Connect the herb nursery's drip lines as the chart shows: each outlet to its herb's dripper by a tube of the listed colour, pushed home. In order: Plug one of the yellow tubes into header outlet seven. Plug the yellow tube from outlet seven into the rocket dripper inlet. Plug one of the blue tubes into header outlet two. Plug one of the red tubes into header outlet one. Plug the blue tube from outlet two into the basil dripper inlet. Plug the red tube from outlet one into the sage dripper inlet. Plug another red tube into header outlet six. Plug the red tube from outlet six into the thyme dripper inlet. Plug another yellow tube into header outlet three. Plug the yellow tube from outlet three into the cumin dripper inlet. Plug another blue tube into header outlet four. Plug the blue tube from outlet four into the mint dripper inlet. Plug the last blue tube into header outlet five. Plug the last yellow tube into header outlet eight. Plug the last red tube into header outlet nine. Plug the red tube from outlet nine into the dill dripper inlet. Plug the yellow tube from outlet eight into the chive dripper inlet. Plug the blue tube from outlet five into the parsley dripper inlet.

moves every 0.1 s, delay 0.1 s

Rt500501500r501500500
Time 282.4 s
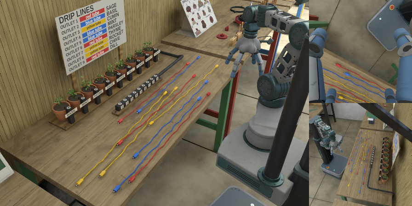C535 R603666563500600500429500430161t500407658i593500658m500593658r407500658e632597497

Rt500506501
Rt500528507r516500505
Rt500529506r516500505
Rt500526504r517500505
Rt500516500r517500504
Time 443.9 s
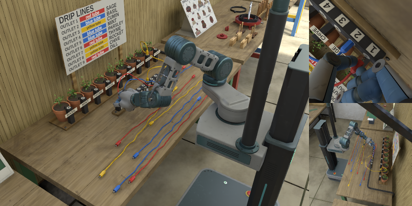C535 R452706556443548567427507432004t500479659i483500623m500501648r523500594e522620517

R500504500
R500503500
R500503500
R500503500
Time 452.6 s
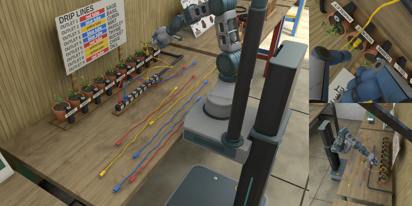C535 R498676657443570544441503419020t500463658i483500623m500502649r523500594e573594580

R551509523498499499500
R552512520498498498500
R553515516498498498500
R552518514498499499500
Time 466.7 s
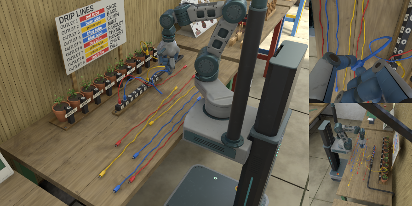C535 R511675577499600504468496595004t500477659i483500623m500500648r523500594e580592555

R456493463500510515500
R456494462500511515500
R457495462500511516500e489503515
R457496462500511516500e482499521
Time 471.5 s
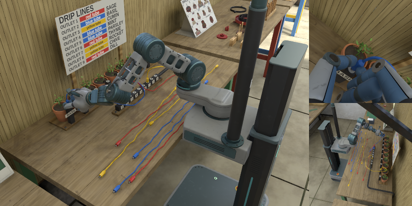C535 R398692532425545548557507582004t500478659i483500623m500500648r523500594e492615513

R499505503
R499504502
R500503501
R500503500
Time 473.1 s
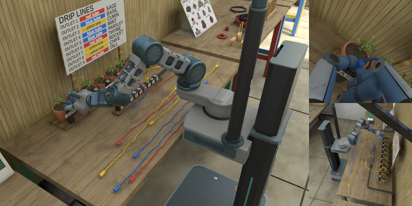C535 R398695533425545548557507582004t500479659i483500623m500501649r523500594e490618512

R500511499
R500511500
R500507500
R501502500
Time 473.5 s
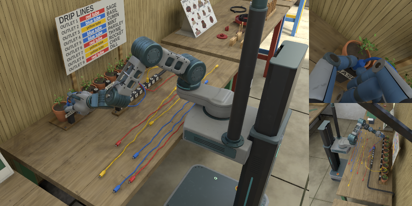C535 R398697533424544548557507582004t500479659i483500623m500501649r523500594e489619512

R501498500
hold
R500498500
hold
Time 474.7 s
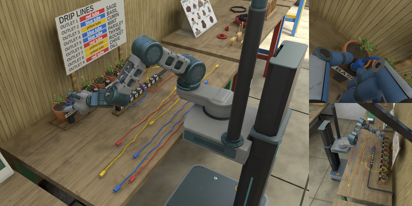C535 R398696533425545548557506582018t500465657i483500623m500502649r523500594e490618512

hold
Rt500498501
hold
hold
R507498496
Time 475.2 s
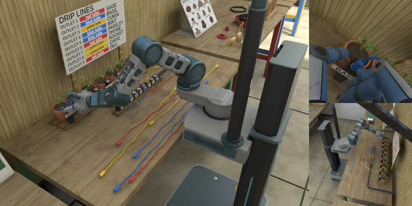C535 R398696533425545548557506582027t500456658i483500623m500502649r523500594e490618512

R514496492
R523493489t500501500m500500501
R531491491t500502499
R538490502t500502499
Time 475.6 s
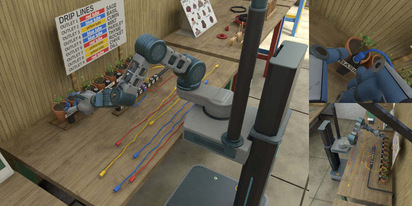C535 R405694529425545548556507582027t500456658i483500623m500502649r523500594e494615511

R543489512t500502500
R546484512t500501500
R548477504t500501500
R548473499
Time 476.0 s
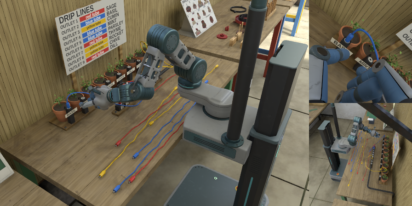C535 R423688532424545547556507583025t500458658i483500623m500502649r523500594e505607513

R548472502500501498500
R546475513499501496500e542478534
R544479526498501495500e544482547
R540483537498501494500e547487554
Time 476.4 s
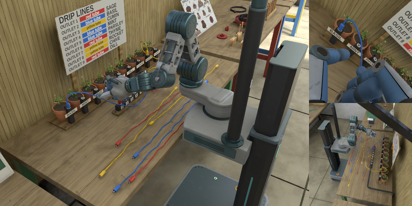C535 R443677535426548547556506583024t500459658i483500623m500502649r523500594e523596523

R537487542497500493500e548489555
R536490545497500493500e549489552
R535491546497500494500e549490547
R534493547497500494500e551493541
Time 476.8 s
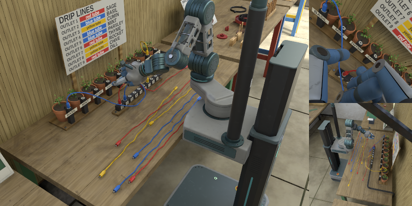C535 R459672552430556544556505583024t500459658i483500623m500502649r523500594e542591545

R533495547497500495500e554496534
R532498548498500495500e554498525
R531499548498500496500e553499516
R531499548498500496500e551499509
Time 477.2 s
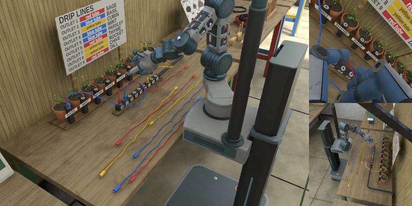C535 R472671572434562542556503583024t500459658i483500623m500502649r523500594e564589559

R531499548498500496500e547499501
R531500548498499496500e541499494
R531500548498499496500e533499492
R531500548497500497500e525500491
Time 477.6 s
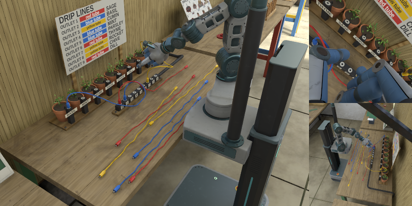C535 R486671592438567540556502583024t500459658i483500623m500502649r523500594e583589560

R530500549497500497500e517500491
R531501549498499496500
R531501548498499496500
R531501548498500496500
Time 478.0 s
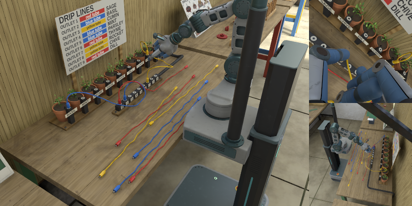C535 R499672613441571538555502583024t500459658i483500623m500502649r523500594e591589557

R531501548498500496500
R531501548498499497500
R531501548498499497500
R531501548498500496500
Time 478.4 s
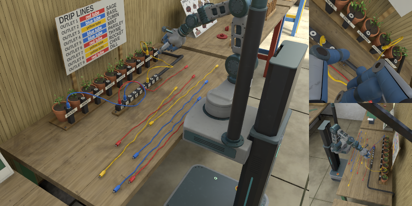C535 R512672633444575535555502584024t500459658i483500623m500502649r523500594e590589561

R530503547498500496500
R531509546498500496500
R532516542499500496500
R530525535499500496500
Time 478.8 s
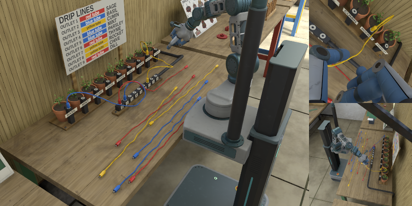C535 R525675653449580532554501584024t500459658i483500623m500502649r523500594e589592573

R527533529498500497500
R525538523498500497500
R524541519499500497500e504518526
R519542515500500497500e503520524
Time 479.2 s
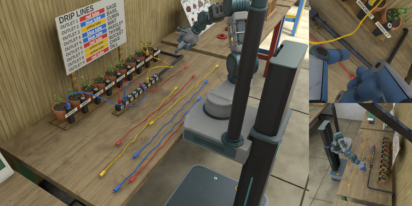C535 R536689664452583529554501584024t500459658i483500623m500502649r523500594e589598586

R514542513500500497500e500519523
R506540511e496518523
R499537508500501499500e494518520
R495531505
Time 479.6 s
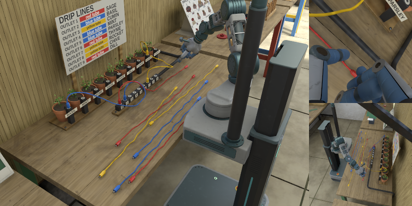C535 R541707670455585529553500584024t500459658i483500623m500502649r523500594e589606597

R495523503
R496512502
R499504500500500500500
R500500500
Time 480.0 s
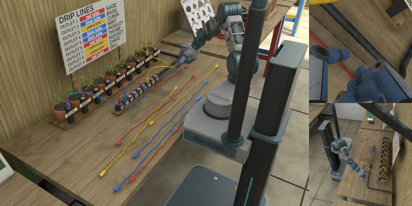C535 R539715671456585529554500584024t500459658i483500623m500502649r523500594e587612602

hold
hold
Rm500491494
hold
hold
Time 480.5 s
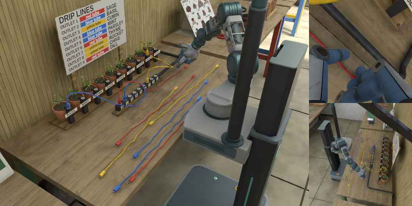C535 R539715671455585529554500584021t500459658i483500623m500498647r523500594e587612602

hold
hold
Rm500498498
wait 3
R500505500
R500510499
R502514498
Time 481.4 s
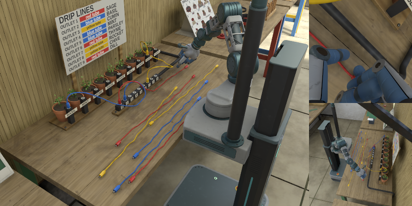C535 R539716671455585529554500584017t500459658i483500622m500495645r523500594e587612603

R505514497
R511509494
R516504490
R519500487
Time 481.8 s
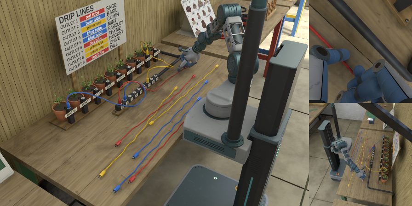C535 R542721669456585529554500584017t500459658i483500622m500495645r523500594e588614604

R519499487
R516493490
R512486492500499499500
R505479493498494494500
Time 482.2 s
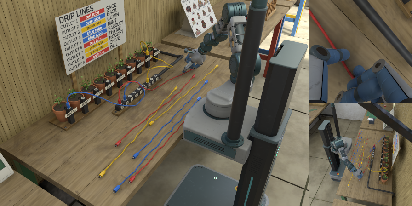C535 R549720665455585529554499584017t500459658i483500622m500495645r523500594e593611601

R499476495497488489500
R496479495496483484500
R497486493495481481500
R497490493494480480500
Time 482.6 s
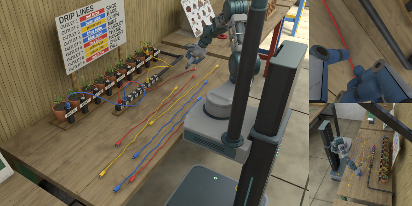C535 R551711662464591521540496591017t500459658i483500622m500495645r523500594e591606596

R498493494495479479500
R499495496495479479500e474505505
R500497498495479479500
R501498500495480479500
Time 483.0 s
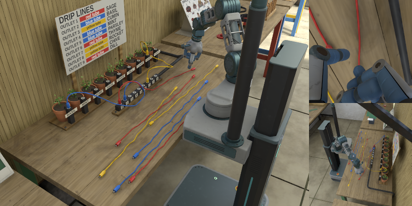C535 R551708659487599507510495599017t500459658i483500622m500495645r523500594e581606597

R500500501495480479500
R500500502495480479500
R501500503495479479500
R500500505495479479500
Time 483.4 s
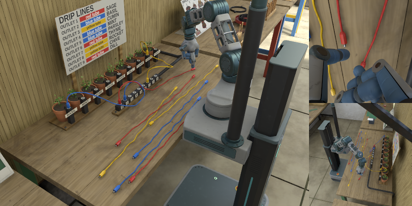C535 R553708659515599500480503598017t500459658i483500622m500495645r523500594e568609601

R498501507496480479500
R495501510496480479500
R494501511496479479500
R494501512496479478500
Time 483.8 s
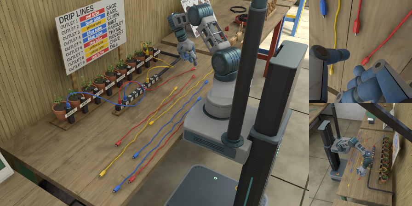C535 R553707662541591502455519587017t500459658i483500622m500495645r523500594e550616605

R495502511496480479500
R495508508497485483500
R497513505499490489500
R499510502500495494500
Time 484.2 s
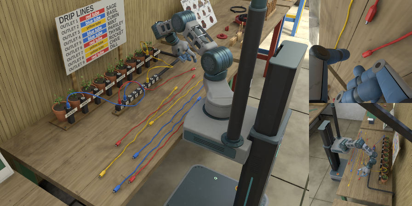C535 R551708667562578511441537571017t500459658i483500622m500495645r523500594e532625608

hold
R500500500
hold
hold
hold
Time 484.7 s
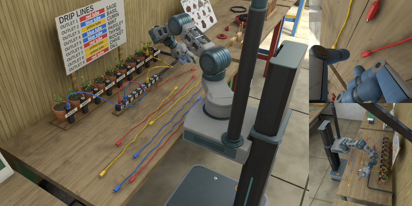C535 R551711667565575513440540569017t500459658i483500622m500495645r523500594e529628609

R503511504500502500500
R505522507499505500500
R506526508499505500500
R504523506500503500500
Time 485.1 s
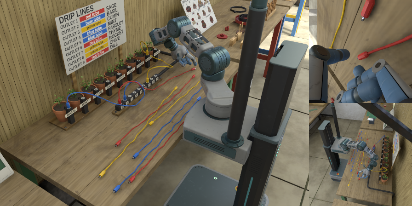C535 R553717669566575509443541571017t500459658i483500622m500495645r523500594e528633611

R503519503
R501516501
R500510500
hold
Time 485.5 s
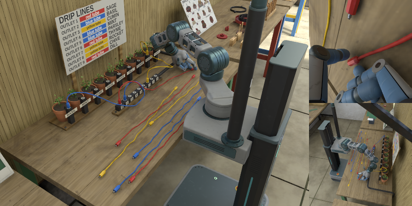C535 R554724670566575509444541572017t500459658i483500622m500495644r523500594e527640614

Rm500497498
Rm500496498
Rm500495497
R500501500500501500500m500495496
Rm500494495
Rm500493494
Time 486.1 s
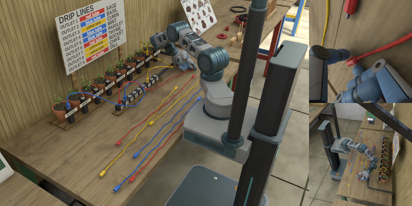C535 R554725670566575509444541573016t500459658i483500622m500494644r523500594e527640614

Rm500493494
Rt500507503m500493493
hold
Rt500509502
Rt500513499m500492493
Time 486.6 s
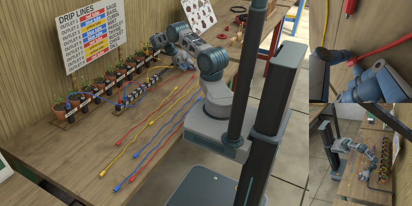C535 R554725670566575508445541573011t500463660i483500622m500493643r523500594e527640615

Rt500514499m500496497
Rt500515498m500498499
Rt500513497
Rm500497497
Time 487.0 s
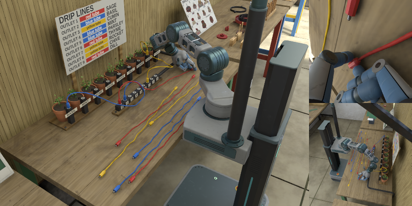C535 R554724670566574508445541573007t500468662i483500622m500494644r523500594e527640614

Rt500512496m500496496
Rm500494494
Rm500493494
Rm500492493
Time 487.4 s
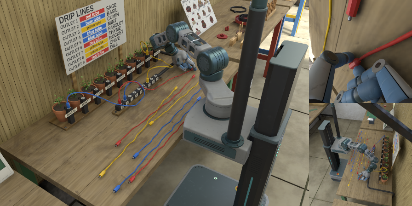C535 R554724670567574507446542573006t500469662i483500622m500494644r523500594e527641615

Rm500491493
R498501502
R498492502
R499480502
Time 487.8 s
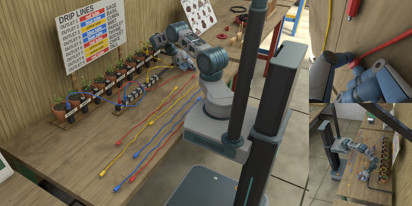C535 R554724670567574507445542573005t500470662i483500622m500494644r523500594e527641614

R500466501m500491492
R500462500m500490491
R500474500
hold
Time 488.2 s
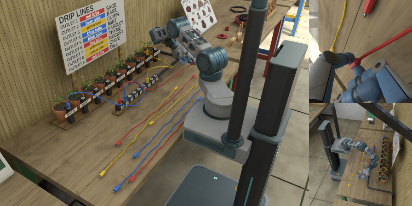C535 R553712670566575508444540573005t500471661i483500622m500494644r523500594e527633613

R500499500
hold
hold
hold
